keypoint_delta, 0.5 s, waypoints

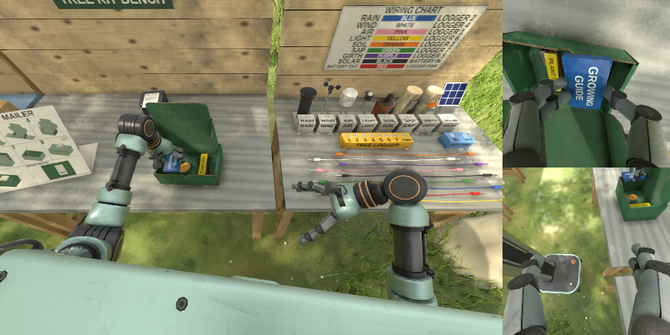R 135 511 199, -74 67 3, 4 1 100, 126, tips 0 -74 146, 12 74 146, -12 73 147. L -310 625 455, 3 97 23, -100 5 -8, 50, tips 0 34 145, 12 -36 147, -12 -31 146. Base. Head 7 56. Camera 761, 0 83 56, 100 0 0

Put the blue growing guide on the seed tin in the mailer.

R500500500t500500500i500500500m500500500 L504556542517499502487501498t500487497i500515498m500505499 B500500500 E499500
